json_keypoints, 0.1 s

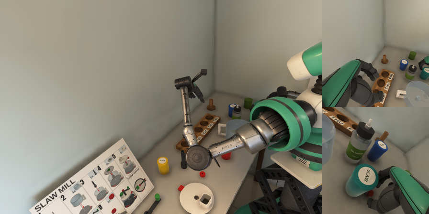R 410 -131 896, -1 4 -100, 93 36 0, 34, tips 15 22 125, 23 71 126, 6 71 126, -10 40 66, -22 38 59. L 422 280 1165, -12 -48 -87, -96 27 -1, 34, tips 15 -23 124, 24 -71 125, 6 -71 125, -10 -40 66, -22 -39 60. Base. Camera -343 732 1692, 81 -23 -53, -35 -92 -14
{"right": {"points": [412.0, -136.3, 1016.0, 385.2, -140.6, 896.0, 435.5, -121.2, 896.2], "thumb": [15.0, 22.2, 124.7], "index": [23.4, 71.0, 125.7], "middle": [6.4, 71.2, 125.7], "ring": [-9.8, 40.0, 65.9], "little": [-21.6, 38.5, 59.4]}, "left": {"points": [436.6, 337.0, 1269.4, 395.8, 287.1, 1164.7, 447.5, 272.7, 1165.1], "thumb": [15.1, -22.6, 124.3], "index": [23.7, -71.3, 125.3], "middle": [6.4, -71.3, 124.8], "ring": [-9.7, -40.1, 65.8], "little": [-21.6, -38.9, 59.7]}, "base": [0.0, 0.0, 0.000]}

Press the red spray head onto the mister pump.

{"right": {"points": [411.9, -135.7, 1010.2, 385.2, -139.9, 890.2, 435.4, -120.6, 890.4], "thumb": [15.1, 22.0, 124.7], "middle": [6.3, 70.6, 125.3], "ring": [-9.7, 40.1, 66.6], "little": [-21.4, 38.4, 59.5]}, "left": {"points": [436.6, 337.0, 1269.4, 395.8, 287.0, 1164.7, 447.4, 272.7, 1165.1], "thumb": [15.2, -22.6, 124.6], "index": [23.3, -71.4, 125.1], "middle": [6.5, -71.4, 124.9], "ring": [-9.7, -40.1, 66.2], "little": [-20.9, -39.1, 59.6]}}
